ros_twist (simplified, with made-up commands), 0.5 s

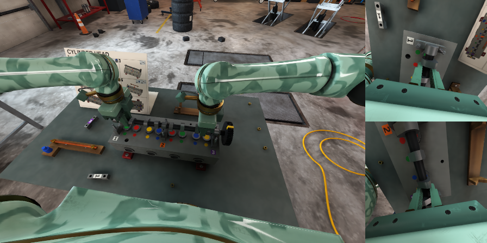R 382 -27 153, 0 -1 -100, 100 0 0, 19. L 381 263 153, 0 1 -100, 100 0 0, 19. Base. Camera 135 11 530, 59 9 -80, 15 -99 0

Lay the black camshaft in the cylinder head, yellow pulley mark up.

right_twist: {linear: {x: -0.004, y: 0.000, z: -0.017}, angular: {x: -0.01, y: 0.02, z: 0.00}}
right_gripper: {position: 0.000}
left_twist: {linear: {x: -0.003, y: 0.000, z: -0.019}, angular: {x: 0.01, y: 0.02, z: 0.00}}
left_gripper: {position: 0.000}
cmd_vel: {linear: {x: 0.000, y: 0.000}, angular: {z: 0.000}}
